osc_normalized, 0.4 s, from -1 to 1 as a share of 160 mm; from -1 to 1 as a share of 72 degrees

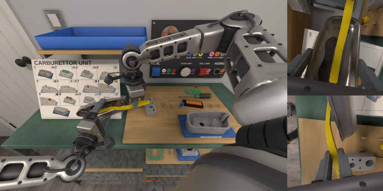R 402 -188 130, 4 0 -100, 97 -24 3, 13. L 443 -72 127, 73 -68 3, 3 -1 -100, 89. Base. Head -33 40. Camera 111 -46 451, 64 -42 -64, -54 -84 0

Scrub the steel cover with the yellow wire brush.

[-0.010, -0.106, 0.015, 0.000, 0.000, 0.006, 1.00, 0.000, 0.000, 0.000, 0.000, 0.000, 0.000, -0.44, 0.000, 0.000, 0.000, 0.000, 0.000]
